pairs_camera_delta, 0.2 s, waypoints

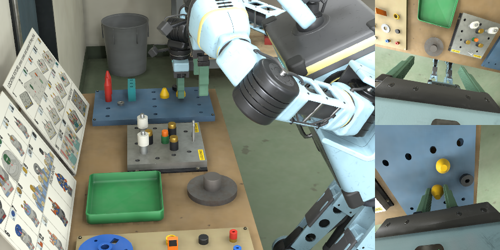R -22 -104 1986, 1 89 47, -8 -46 88, 29. L 30 -104 1436, 0 89 46, -9 -46 88, 110. Base. Camera 855, 0 -89 -46

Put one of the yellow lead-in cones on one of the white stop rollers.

R: position x=-11 y=+3 z=-41 grip=-28 | L: position x=+0 y=+0 z=+0 | base forward=+0 left=+0 turn_left=+0.0
